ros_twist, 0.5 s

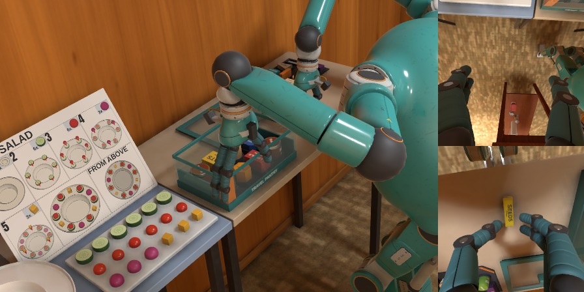R 336 42 49, 1 7 -100, 9 99 7, 29, tips 0 -24 146, 12 22 146, -12 22 146. L 105 577 253, -1 0 -100, -1 -100 0, 126, tips 0 75 145, 12 -74 147, -12 -74 147. Base. Camera -562 1269 960, 61 -58 -55, -74 -67 -12

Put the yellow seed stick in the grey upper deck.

right_twist: {linear: {x: 0.000, y: -0.004, z: -0.024}, angular: {x: 0.00, y: 0.00, z: 0.00}}
right_gripper: {position: 0.029}
right_thumb: {thumb_x: 0.000, thumb_y: 0.000, thumb_z: 0.000}
right_index: {index_x: 0.000, index_y: 0.000, index_z: 0.000}
right_middle: {middle_x: 0.000, middle_y: 0.000, middle_z: 0.000}
left_twist: {linear: {x: 0.000, y: 0.000, z: 0.000}, angular: {x: 0.00, y: 0.00, z: 0.00}}
left_gripper: {position: 0.126}
left_thumb: {thumb_x: 0.000, thumb_y: 0.000, thumb_z: 0.000}
left_index: {index_x: 0.000, index_y: 0.000, index_z: 0.000}
left_middle: {middle_x: 0.000, middle_y: 0.000, middle_z: 0.000}
cmd_vel: {linear: {x: 0.000, y: 0.000}, angular: {z: 0.000}}
